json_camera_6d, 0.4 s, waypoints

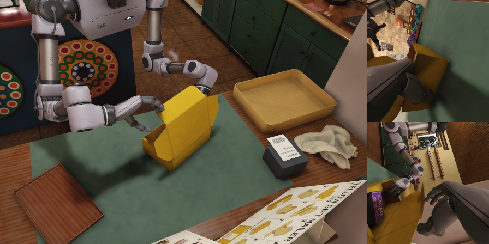R -99 -9 903, 76 47 44, 39 -88 26, 57, tips 15 11 124, 24 83 126, 5 83 126, -14 83 122, -36 83 110. L 59 19 1188, 26 93 28, 79 -37 50, 3, tips 15 -38 124, 21 -57 126, 5 -55 125, -12 -56 120, -30 -56 109. Base. Camera 888, 5 -69 -72
{"right": {"position": [-0.099, -0.009, 0.903], "rotation": [-0.512, 0.030, 0.858, 0.391, -0.881, 0.264], "gripper": 0.057, "thumb": [0.015, 0.011, 0.124], "index": [0.024, 0.083, 0.126], "middle": [0.005, 0.083, 0.126], "ring": [-0.014, 0.083, 0.122], "little": [-0.036, 0.083, 0.110]}, "left": {"position": [0.059, 0.019, 1.188], "rotation": [-0.563, -0.089, 0.821, 0.785, -0.366, 0.499], "gripper": 0.003, "thumb": [0.015, -0.038, 0.124], "index": [0.021, -0.057, 0.126], "middle": [0.005, -0.055, 0.125], "ring": [-0.012, -0.056, 0.120], "little": [-0.030, -0.056, 0.109]}, "base": [0.000, 0.000, 0.000]}

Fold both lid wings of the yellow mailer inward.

{"right": {"position": [-0.122, 0.007, 0.868], "rotation": [-0.570, -0.145, 0.809, 0.484, -0.855, 0.188], "gripper": 0.057, "thumb": [0.015, 0.010, 0.124], "index": [0.024, 0.083, 0.126], "middle": [0.005, 0.083, 0.126], "ring": [-0.014, 0.083, 0.122], "little": [-0.036, 0.082, 0.110]}, "left": {"position": [0.058, 0.020, 1.191], "rotation": [-0.513, -0.116, 0.850, 0.828, -0.327, 0.456], "gripper": 0.000, "thumb": [0.018, -0.070, 0.108], "index": [0.019, -0.034, 0.116], "middle": [0.005, -0.043, 0.118], "ring": [-0.012, -0.056, 0.120], "little": [-0.031, -0.056, 0.109]}, "base": [0.000, 0.000, 0.000]}
